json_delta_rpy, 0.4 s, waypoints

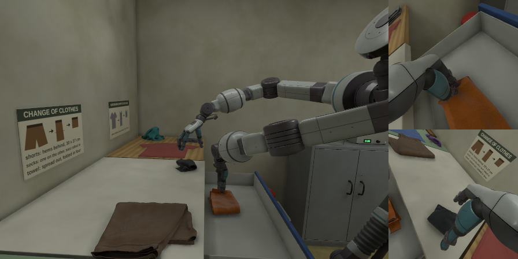R 860 -405 973, 1 1 -100, 82 57 1, 119, tips 21 -14 152, 30 130 154, 6 130 154. L 673 -293 759, 0 24 -97, 0 97 24, 0, tips 21 -46 153, 31 -62 155, 7 -62 154. Base. Camera 769 880 1291, 6 -98 -16, -100 -6 2

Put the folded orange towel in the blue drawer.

{"right": {"position": {"x": -0.3, "y": 0.1, "z": 0.2}, "thumb": {"thumb_x": -0.1, "thumb_y": 0.0, "thumb_z": 0.4}, "index": {"index_x": 0.1, "index_y": -0.1, "index_z": 0.0}, "middle": {"middle_x": 0.1, "middle_y": -0.1, "middle_z": 0.2}}, "left": {"position": {"x": 0.8, "y": -2.8, "z": -0.4}, "rotation": {"roll": -2.1, "pitch": 0.0, "yaw": 0.0}, "grip": 0.24, "thumb": {"thumb_x": 0.7, "thumb_y": 15.4, "thumb_z": 0.2}, "index": {"index_x": -1.3, "index_y": -23.9, "index_z": 0.1}, "middle": {"middle_x": -1.2, "middle_y": -19.4, "middle_z": 0.3}}}
